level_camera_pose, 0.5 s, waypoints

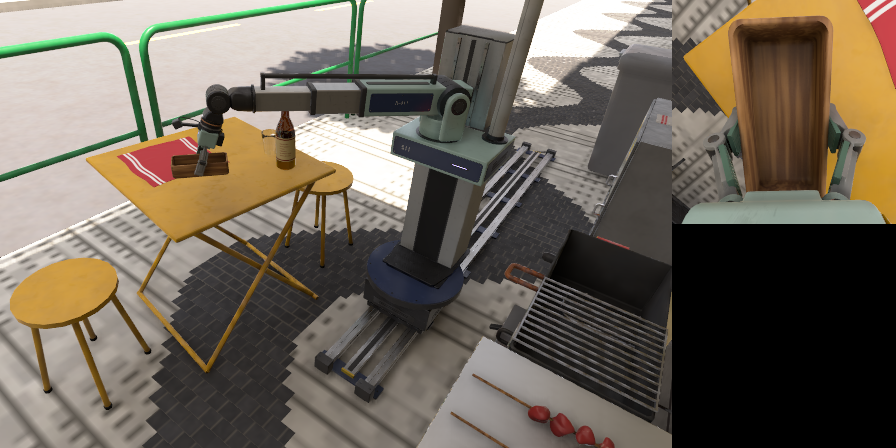R -397 669 1217, -34 94 -10, -26 0 96, 74. Camera 796, 3 58 81, 100 -5 0
R401667554466594490474500596074

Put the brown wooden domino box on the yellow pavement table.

R392690561466594492478500597065
